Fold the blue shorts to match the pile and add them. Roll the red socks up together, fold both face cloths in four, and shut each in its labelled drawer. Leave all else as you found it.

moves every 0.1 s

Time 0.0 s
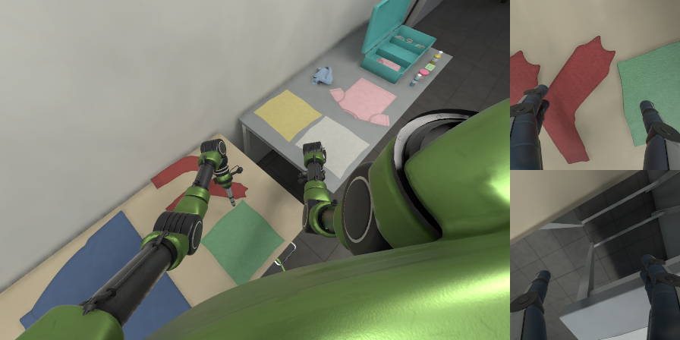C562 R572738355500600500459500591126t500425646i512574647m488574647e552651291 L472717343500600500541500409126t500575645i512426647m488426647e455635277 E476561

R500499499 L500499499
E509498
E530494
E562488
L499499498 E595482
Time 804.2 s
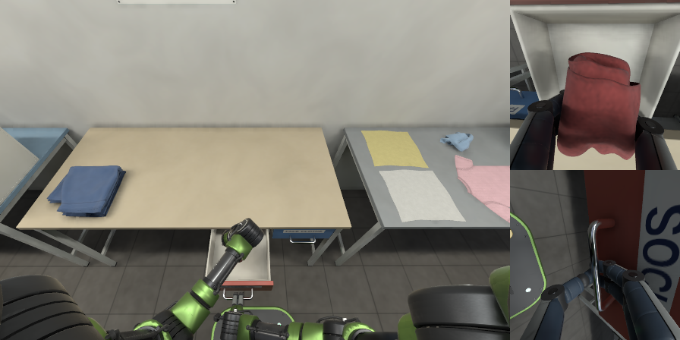C552 R486758281500572570499430572000t500498643i512501645m488502645e556657243 L485724324507599512400506508023t500520646i512480647m488481647e450657245 E500552

hold
hold
hold
L501499498
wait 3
L501508499499499500500
L500517499499499501500
L500524500
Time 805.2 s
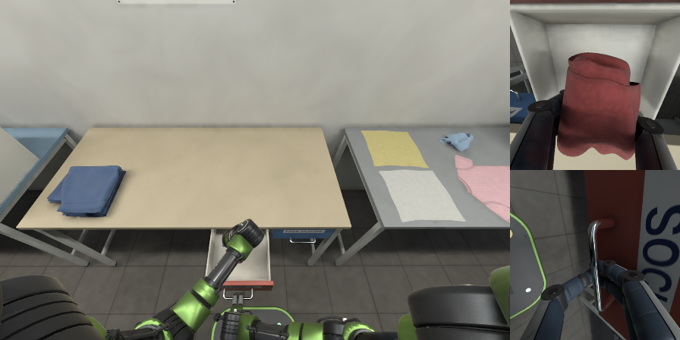C552 R486758281500572570499430572000t500498643i512501645m488502645e556657243 L485727324506599511400505507023t500520646i512480647m488481647e451657246 E500552

L500527500499500501500
L501527500499500501500
L500528499498500501500
L500528499
L500528499498500501500
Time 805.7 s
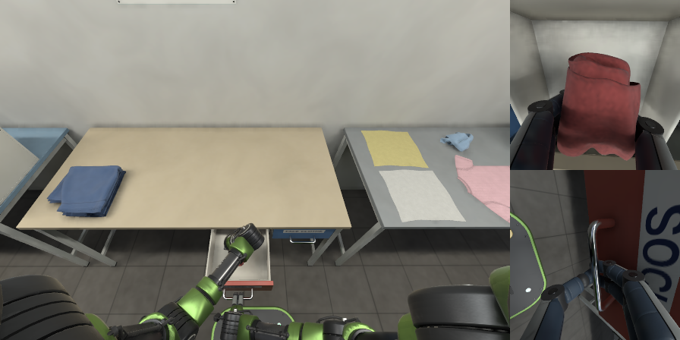C552 R486758281500572570499430572000t500498643i512501645m488502645e556657243 L485738324505599509400504507023t500520646i512480647m488481647e453657249 E500552

L500527499
L500527499499500501500
L500527499499499502500
L501526500
L500518499499500501500
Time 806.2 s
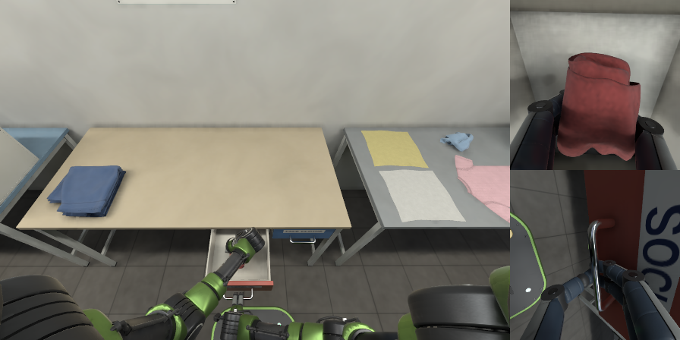C552 R486758281500572570499430572000t500498643i512501645m488502645e556657243 L485749324503600507400502506023t500520646i512480647m488481647e456656255 E500552

L500510499
hold
hold
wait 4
L500500499
L500502499
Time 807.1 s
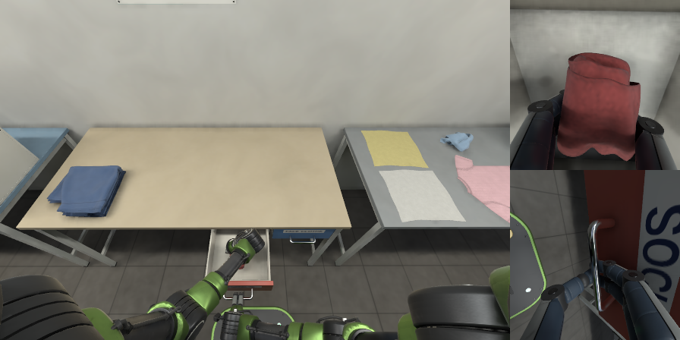C552 R486758281500572570499430572000t500498643i512501645m488502645e556657243 L485751324503600507400502507023t500520646i512480647m488481647e457656256 E500552

L500505500
L501506500
L501507500
L501507500
L500507499
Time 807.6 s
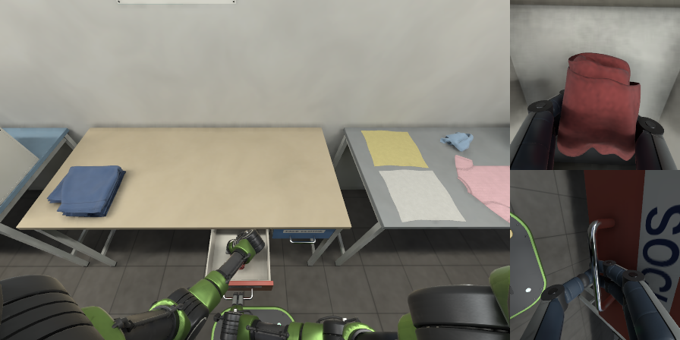C552 R486758281500572570499430572000t500498643i512501645m488502645e556657243 L485754324503600507400502507023t500520646i512480647m488481647e458655257 E500552

L500507499
L500507499
L500507499
L500506499
L500504499
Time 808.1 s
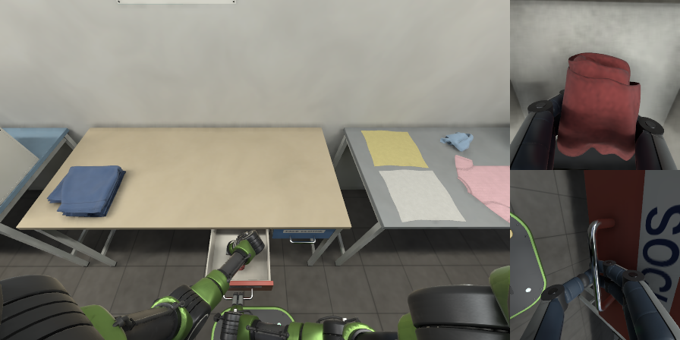C552 R486758281500572570499430572000t500498643i512501645m488502645e556657243 L485757324502600507400502507023t500520646i512480647m488481647e460655259 E500552

L500502500
hold
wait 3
Lt500501500i500499500m500499500
Lt500504500i500497500m500496500
Lt500504500i500496500
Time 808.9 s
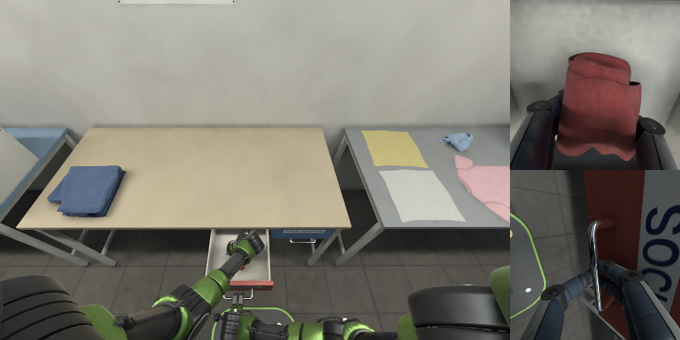C552 R486758281500572570499430572000t500498643i512501645m488502645e556657243 L485758324503600507400502507026t500522646i512479647m488480647e460655260 E500552

Lt500503500m500497500
hold
L500500499t500502500i500498500m500497500
hold
hold
hold
Lt500502500i500498500m500498500
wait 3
Lt500502500i500498500m500498500
hold
L500500499
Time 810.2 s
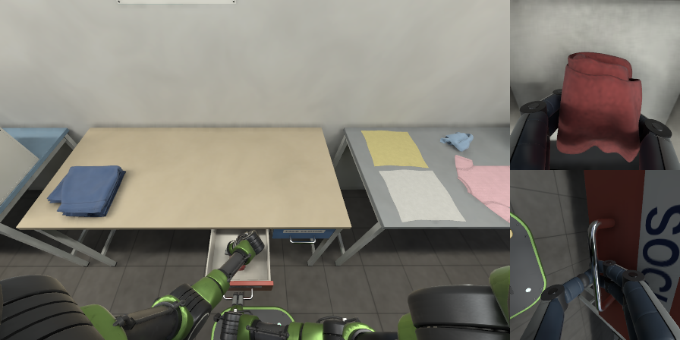C552 R486758281500572570499430572000t500498643i512501645m488502645e556657243 L485758324503600507400502507041t500530646i512472647m488471647e460655260 E500552

hold
Lt500502500i500498500m500498500
hold
hold
hold
Lt500503500i500497500m500497500
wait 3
Lt500503500i500496500m500496500
hold
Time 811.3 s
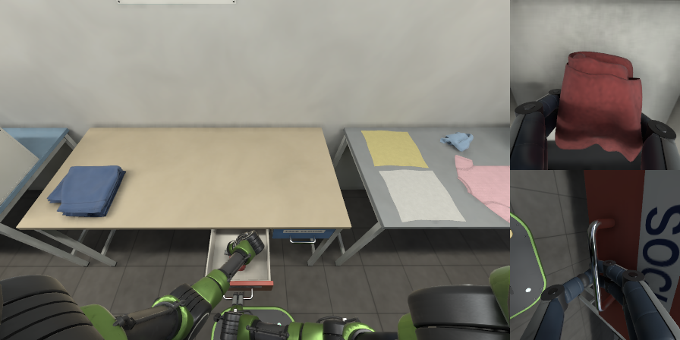C552 R486758281500572570499430572000t500498643i512501645m488502645e556657243 L485758324503600507400502507052t500535646i512466647m488466647e460655260 E500552

hold
hold
Lt500504500i500496500m500497500
hold
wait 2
Lt500503500i500497500m500496500
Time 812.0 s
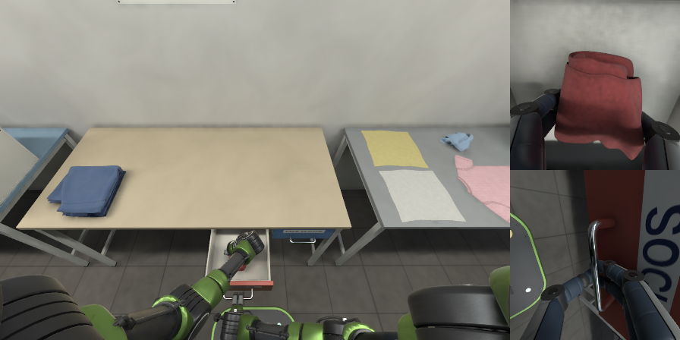C552 R486758281500572570499430572000t500498643i512501645m488502645e556657243 L485758324503600507400502507063t500540646i512460647m488461647e460655260 E500552

hold
hold
hold
Lt500504500i500496500m500497500
hold
hold
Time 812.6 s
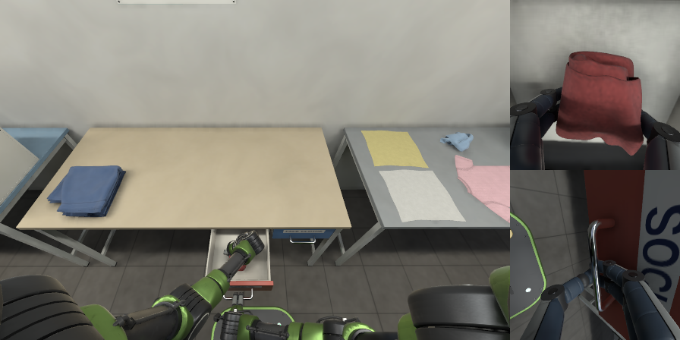C552 R486758281500572570499430572000t500498643i512501645m488502645e556657243 L485758324503600507400502507072t500545646i512456647m488456647e460655260 E500552

hold
Lt500503500i500497500m500496500
hold
hold
hold
Lt500504500i500496500m500496500
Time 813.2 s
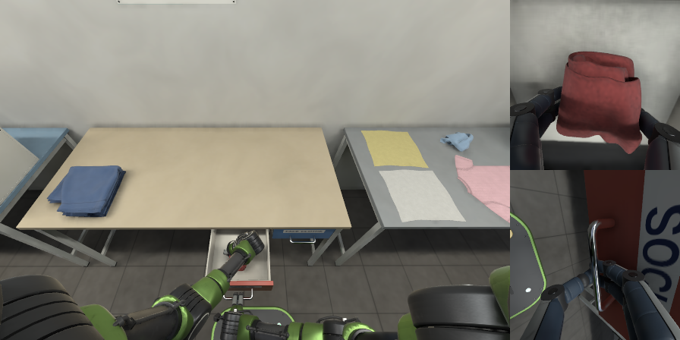C552 R486758281500572570499430572000t500498643i512501645m488502645e556657243 L485758324503600507400502507080t500549646i512452647m488452647e460655260 E500552

hold
hold
hold
Lt500503500i500496500m500497500
hold
Lt500505499i500494499m500495499
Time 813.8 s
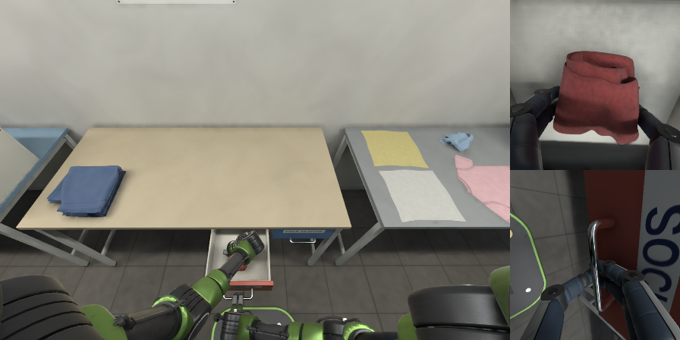C552 R486758281500572570499430572000t500498643i512501645m488502645e556657243 L485758324503600507400502507090t500554646i512447647m488447647e460655260 E500552

hold
Lt500503500
Li500499500
Lt500504500i500497500m500496500
Lt500503500
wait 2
Lt500503500i500496500m500497500
Lt500503500m500497500
hold
Li500499500
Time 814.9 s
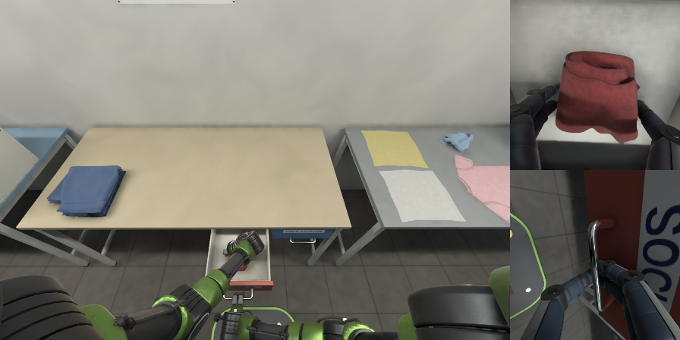C552 R486758281500572570499430572000t500498643i512501645m488502645e556657243 L485758324503600507400502507111t500565646i512436646m488437646e460655260 E500552

Lt500503500i500497500m500496500
Lt500503500
hold
hold
Lt500503500i500497500m500497500
Lt500503500
hold
hold
Lt500503500i500497500m500497500
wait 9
L500496500t500502500i500498500m500498500
L499492499
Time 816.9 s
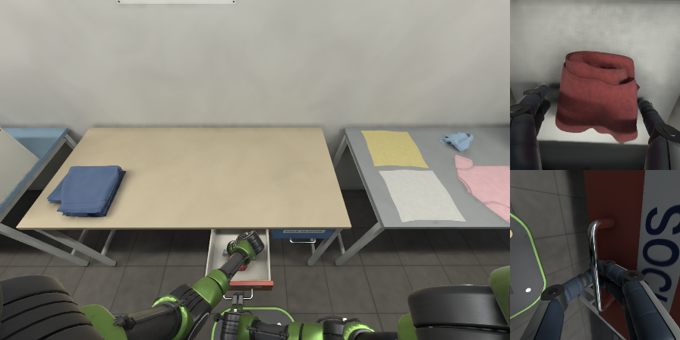C552 R486758281500572570499430572000t500498643i512501645m488502645e556657243 L485758324503600507400502507126t500573645i512428646m488428646e460655260 E500552

L498489499
L497488499
L497488499
L498486499501500500500
L499478499
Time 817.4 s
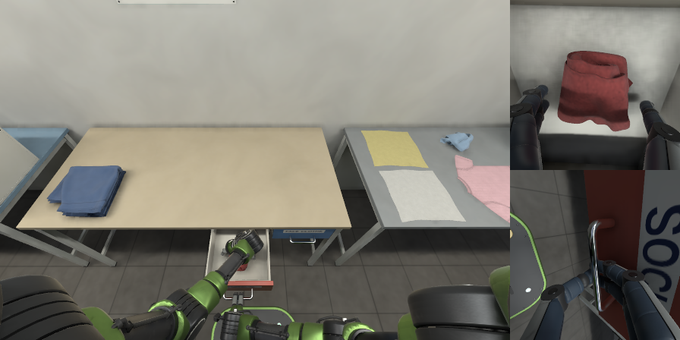C552 R486758281500572570499430572000t500498643i512501645m488502645e556657243 L484754324503600507400502507126t500575645i512426646m488426646e458656257 E500552

L500469499502500500500
L500462499503500501500
L500458499503499501500
L500457498503499501500
L500457499503499501500
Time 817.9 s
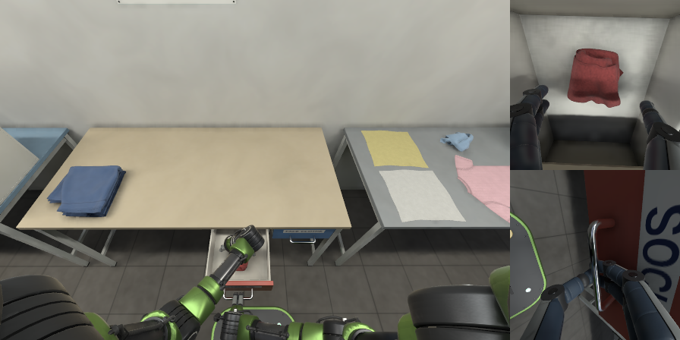C552 R486758281500572570499430572000t500498643i512501645m488502645e556657243 L484739324502599510400501506126t500575645i512426646m488426646e453657250 E500552

L500457498503499501500
L498457499504499501500
L484456499506497501500
L469455500508495500500
L457454501510493499500
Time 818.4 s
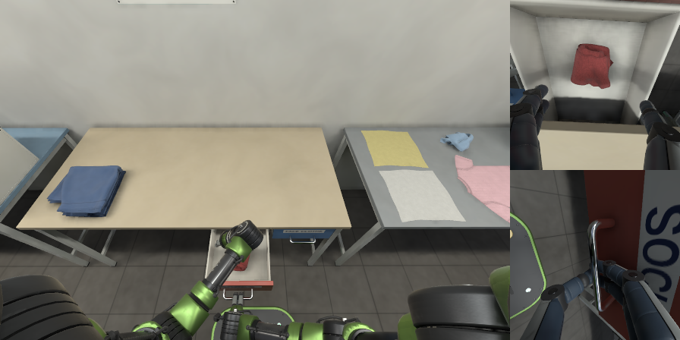C552 R486758281500572570499430572000t500498643i512501645m488502645e556657243 L480722324501599517400500503126t500575645i512426646m488426646e449657243 E500552

L450455501510492499500
L446464501509492499500
L442474501508493499500
L440483500507494499500
L438486500506494499500
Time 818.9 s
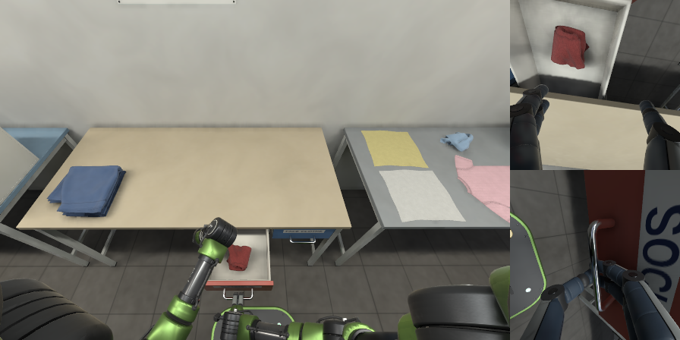C552 R486758281500572570499430572000t500498643i512501645m488502645e557657243 L458708326501596528400503494126t500575645i512426646m488426646e444656231 E500552

L438488499506494499500
L438488500506494499500
L438488500506494499500
L441489500506494499500
L456492499
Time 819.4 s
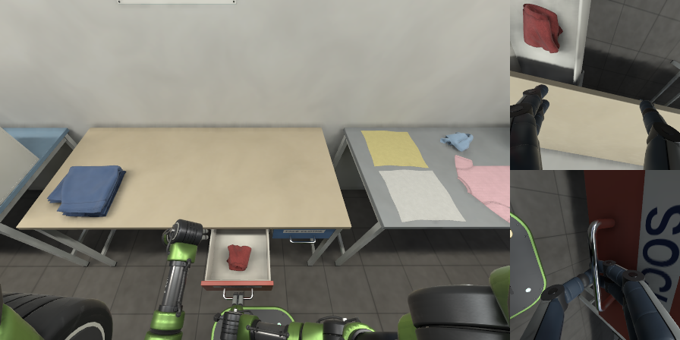C552 R487758281500572570499430572000t500498643i512501645m488502645e557657243 L436704326501594535401506487126t500575645i512426646m488426646e448655223 E500552

L475495499503497500500
hold
hold
hold
hold
hold
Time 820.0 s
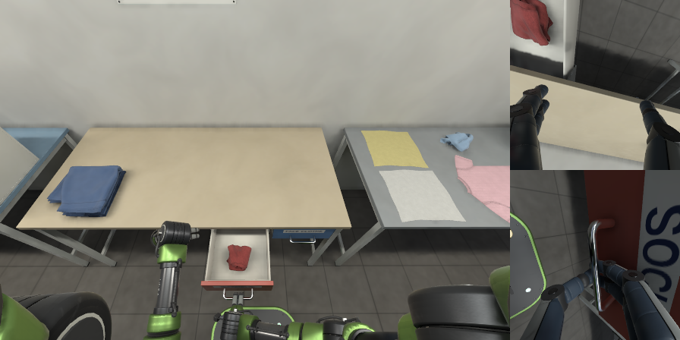C552 R487758281500572570499430572000t500498643i512501645m488502645e557657243 L427703326501593538402507484126t500575645i512426646m488426646e450655222 E500552

R501498501
R501498503
R500498505501500500500
R500498507
R500498507501500501500
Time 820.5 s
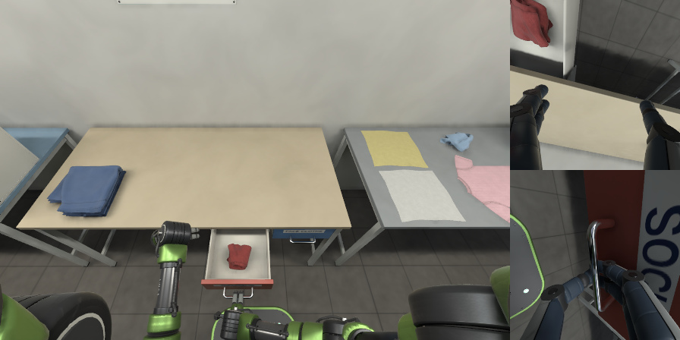C552 R487758283500571570499430571000t500498643i512501645m488501645e556657243 L427703327501593538402507484126t500575645i512426646m488426646e450655222 E500552

R501498507501500501500
R501498507
R500498507501500500500
R500498507501500500500
R500498507502500500500
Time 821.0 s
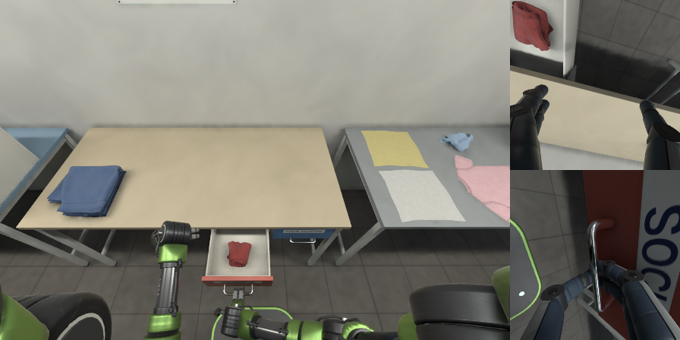C552 R487758286500570571500429570000t500498643i512501645m488501645e556657243 L427703327501593538402507484126t500575645i512426646m488426646e450655222 E500552

R501498508
R501498508
R500498507
R500498507501500500500
R500498507
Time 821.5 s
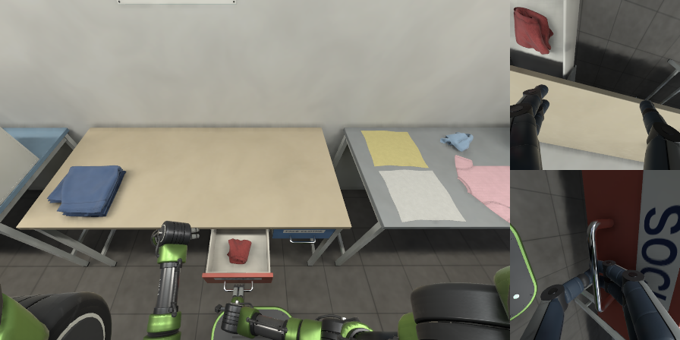C552 R487758289500569572500428569000t500498643i512501645m488501645e555657244 L427703326501593538402507484126t500575645i512426646m488426646e450655222 E500552

R500498507
R500498507
R500498507501500500500
R500498507
R500498507
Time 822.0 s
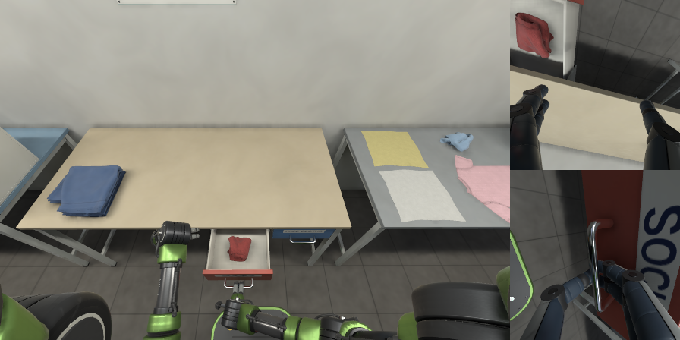C552 R486758292500568573500427568000t500498643i512501645m488501645e554657244 L427703326501593538402507484126t500575645i512426646m488426646e450655222 E500552

R500498507501500500500
R500498507
R500498507501500501500
R500498507501500501500
R501498507
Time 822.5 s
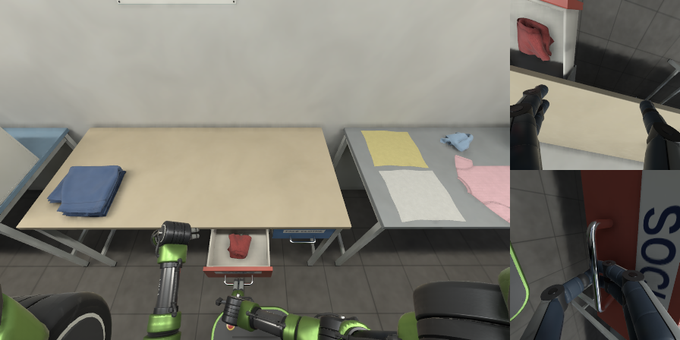C552 R486758295500567574500426567000t500498643i512501645m488501645e554657244 L427703326501593538402507484126t500575645i512426646m488426646e450655222 E500552

R500498507501500500500
R500498507
R500498507501500500500
R500498507501500500500
R501498507
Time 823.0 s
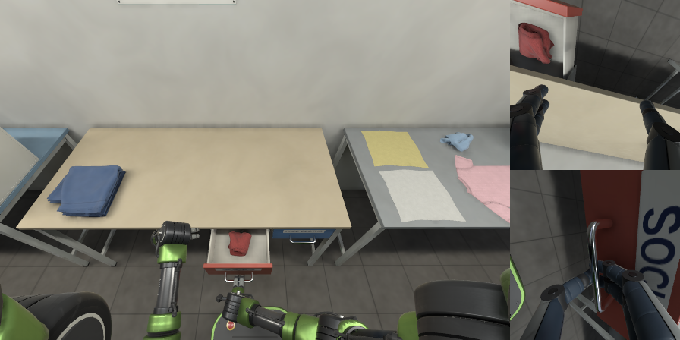C552 R486758298500566575500425566000t500498643i512501645m488501645e553657245 L427703326501593538402507484126t500575645i512426646m488426646e450655222 E500552

R501498507501500500500
R500498507
R500498507501500500500
R500498507501500500500
R500498508
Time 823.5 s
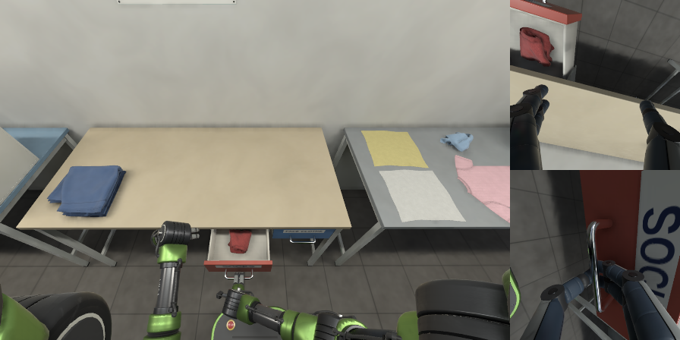C552 R486758301500565576500424565000t500498643i512501645m488501645e552657245 L427703326501593538402507484126t500575645i512426646m488426646e450655222 E500552

R500498508501500500500
R500498507
R500498507501500500500
R500498507
R500498507501500500500
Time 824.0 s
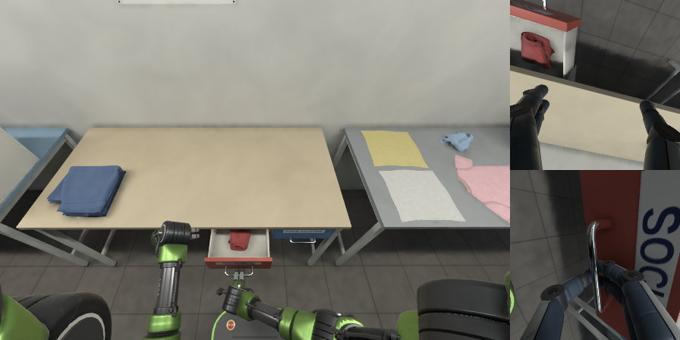C552 R486758304500564576500424564000t500498643i512501645m488501645e550657246 L427703326501593538402507484126t500575645i512426646m488426646e450655222 E500552

R500498507
R500498507501500500500
R500498507
R500498507501500500500
R500498507
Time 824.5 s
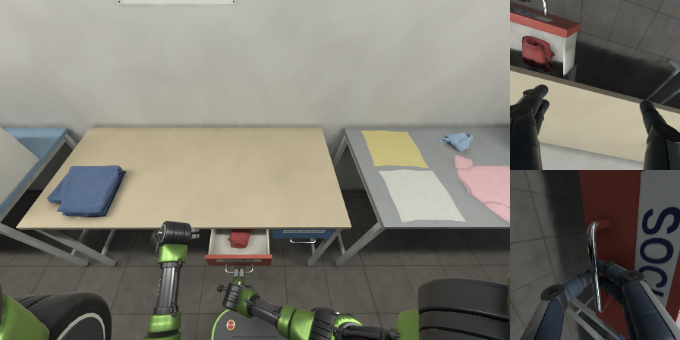C552 R486758308500563577500423563000t500498643i512501645m488501645e549657247 L427703326501593538402507484126t500575645i512426646m488426646e450655222 E500552

R500498507501500500500
R500498507
R500498507501500500500
R500498507
R500498507501500500500
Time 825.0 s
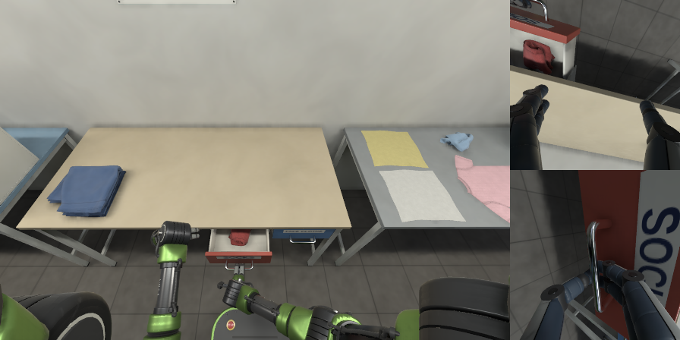C552 R486758311500563578500422563000t500498643i512501645m488501645e548656248 L427703326501593538402507484126t500575645i512426646m488426646e450655222 E500552

R500498507
R500499507
R500498507
R500498507
R501498507
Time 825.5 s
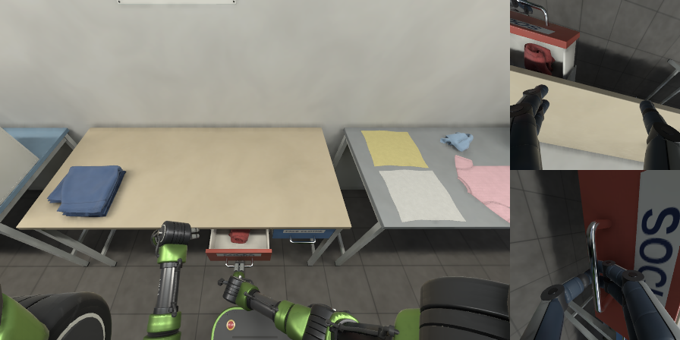C552 R486758314500562578499422562000t500498643i512501645m488501645e547656249 L427703326501593538402507484126t500575645i512426646m488426646e450655222 E500552

R500498508
R500498508501500500500
R500499507
R501499507
R501498507
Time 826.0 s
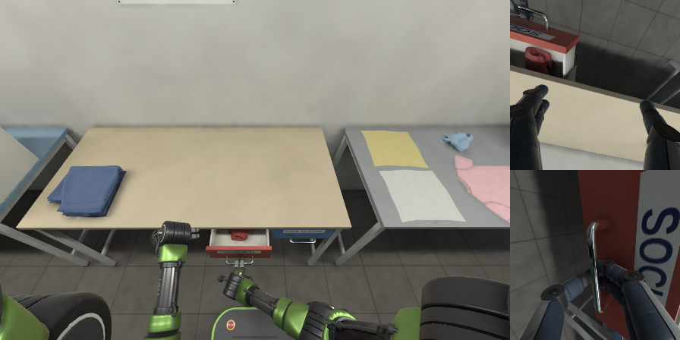C552 R486758317500561579499421561000t500498643i512501645m488501645e545656250 L427703326501593538402507484126t500575645i512426646m488426646e450655222 E500552

R501498507
R500498507
R500499507
R500498507
R500498507
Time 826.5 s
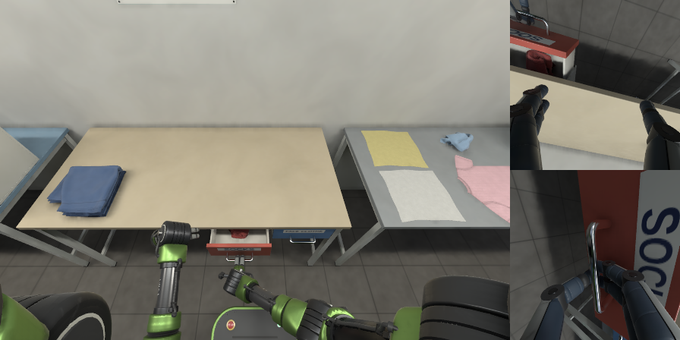C552 R486758320500561579499421561000t500498643i512501645m488501645e544656252 L427703326501593538402507484126t500575645i512426646m488426646e450655222 E500552

R500498507
R500498508
R501499507
R501499507
R500498507
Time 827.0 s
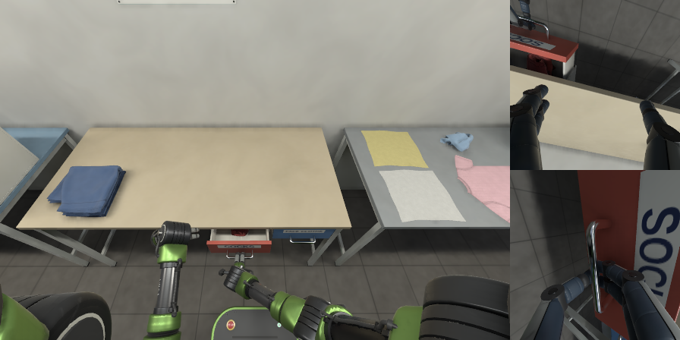C552 R487758323500561579499421561000t500498643i512501645m488501645e543655253 L427703326501593538402507484126t500575645i512426646m488426646e450655222 E500552

R500498507t500521487
R500498508
R500499508
R500499507
R500499507
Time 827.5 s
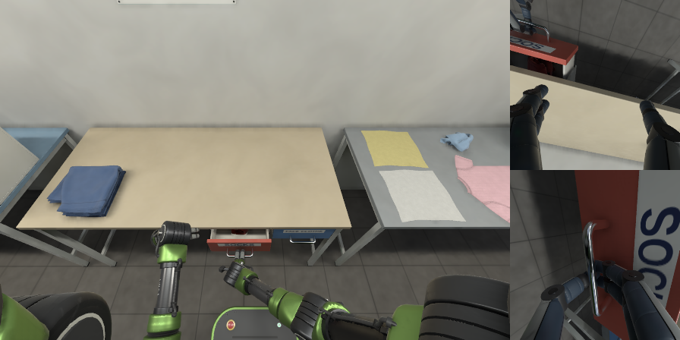C552 R486758327500561579499421561000t500498643i512501645m488501645e541655255 L427703326501593538402507484126t500575645i512426646m488426646e450655222 E500552

R501498507501500501500
R501498507t500519489i500486492m500487493
R501498507t500513493i500491495m500492496
R500499507500500500500t500506497i500496498m500497499
R500499508t500501500i500501500m500502500
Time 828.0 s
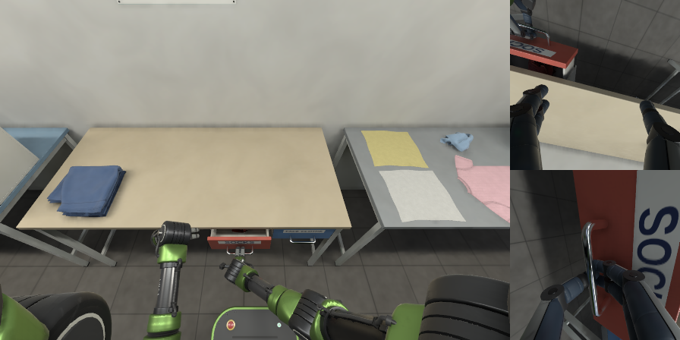C552 R486758330499561580500420561000t500497644i512502646m488502645e540654256 L427703326501593538402507484126t500575645i512426646m488426646e450655222 E500552

R500499507t500499500i500502500m500503500
R501499507i500501500m500502500
R501499507
R501499508t500506497i500495498m500496499
R501499508t500516492i500488494m500489495
